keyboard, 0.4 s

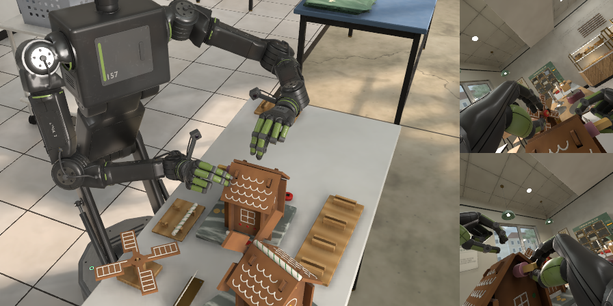R -6 788 942, 87 5 -49, -31 -72 -63, 6, tips 16 37 125, 24 59 125, 7 59 125, -10 42 56, -22 42 51. L 68 711 954, -33 63 -70, 24 77 59, 16, tips 15 -31 124, 24 -62 126, 6 -63 125, -10 -40 66, -21 -40 59. Base. Camera 954, 0 60 80, 100 0 0

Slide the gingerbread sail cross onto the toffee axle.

R> a10 r1 w6 z4 thumb 0 -1 0 index -1 -1 0 middle 0 -1 0 ring 0 -1 3 little 0 -2 5
